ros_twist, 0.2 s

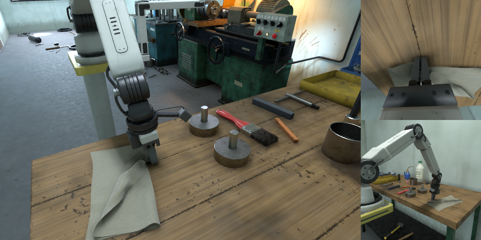R 608 19 15, 2 14 -99, 99 -10 1, 2. Camera 1017 -126 379, -75 41 -52, 49 87 -1

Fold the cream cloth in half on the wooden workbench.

twist: {linear: {x: -0.005, y: -0.001, z: 0.000}, angular: {x: 0.00, y: 0.00, z: 0.00}}
gripper: {position: 0.000}
